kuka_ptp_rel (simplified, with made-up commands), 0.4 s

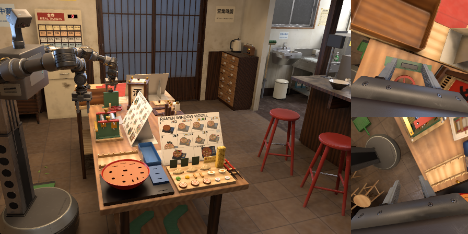R joints 107 17 -110 121 -68 7 102, 430 -120 282, -1 1 -100, 100 0 -1, 49. L joints 86 56 -116 51 -73 -7 21, 461 726 166, -17 39 -90, 92 38 0, 64. Torso joints 862. Base. Camera 886 -1792 941, 7 92 -38, 100 -5 4

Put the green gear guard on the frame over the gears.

L: PTP_REL {A1 -0.74, A2 -0.20, A3 0.12, A4 -0.62, A5 0.74, A6 0.34, A7 -0.15}
